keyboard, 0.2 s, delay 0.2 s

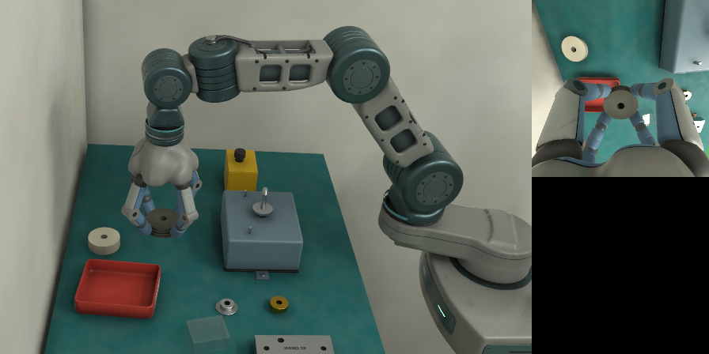R -93 731 954, 1 100 0, 72 -1 -70, 50, tips 0 -34 157, 35 0 157, 0 35 157, -34 0 157. Base. Camera 870, 6 55 83, 99 -11 0

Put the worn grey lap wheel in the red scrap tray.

> a21 f22 s15 x15
